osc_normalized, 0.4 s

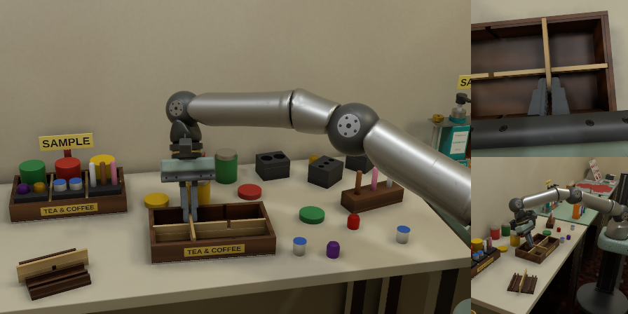R 562 -399 867, 3 45 -89, 100 -7 0, 5. Camera 745 754 1573, -21 -87 -44, -97 23 2

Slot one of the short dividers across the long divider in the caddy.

[0.000, -0.001, -0.052, 0.000, 0.000, 0.000, 0.99]
